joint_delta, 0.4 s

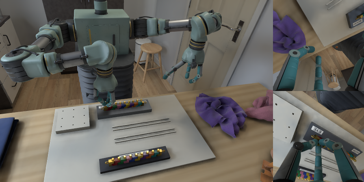R joints 91 20 -82 111 -128 120 141, 422 -34 74, 0 0 -100, 1 100 0, 4, tips 0 -10 146, 8 5 147, -10 5 146. L joints 116 61 -98 110 -116 123 -84, 427 335 162, 0 0 -100, -1 -100 0, 86, tips 0 111 126, 18 -10 146, -18 -10 147. Torso joints 239. Base. Camera 987 -84 584, -75 24 -62, 26 96 6

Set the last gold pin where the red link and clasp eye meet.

R496500497500497497501496t500506497i492496496m508496495 L500500500499500500500501t500501499i501500500m499500501 B500500500
